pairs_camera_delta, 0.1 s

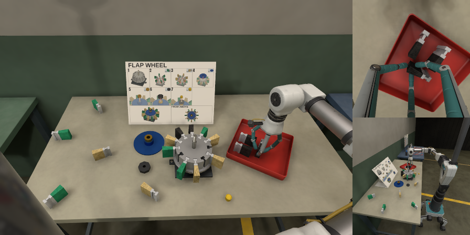R 352 140 884, 0 70 71, 48 -62 62, 25, tips 0 -18 198, 17 10 199, -16 10 199. Base. Camera 752, 1 -72 -69

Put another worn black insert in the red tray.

position x=+0 y=+0 z=+0 grip=+5 thumb thumb_x=+0 thumb_y=-3 thumb_z=+1 index index_x=+3 index_y=+1 index_z=+0 middle middle_x=-2 middle_y=+2 middle_z=+0
